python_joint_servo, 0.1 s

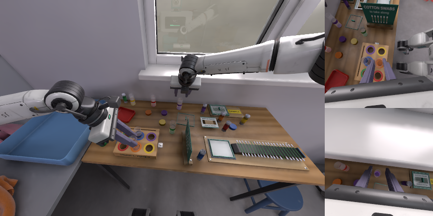R joints 109 13 -122 78 -97 55 74, 656 -82 111, 53 -3 -85, -6 -100 0, 49. L joints 82 63 -83 131 -89 67 -9, 367 131 97, 10 -41 -91, -97 -25 0, 29. Torso joints 276. Base. Camera 152 4 489, 72 3 -70, 5 -100 0
right.servo_j([1.910, 0.223, -2.136, 1.359, -1.690, 0.965, 1.292])
right.gripper.move(0.049)
left.servo_j([1.432, 1.091, -1.453, 2.279, -1.555, 1.176, -0.150])
left.gripper.move(0.029)
torso.move(0.276)
base.move(0.000, 0.000, 0.000)

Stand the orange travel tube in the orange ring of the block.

left.servo_j([1.404, 1.088, -1.470, 2.278, -1.596, 1.155, -0.148])
left.gripper.move(0.025)
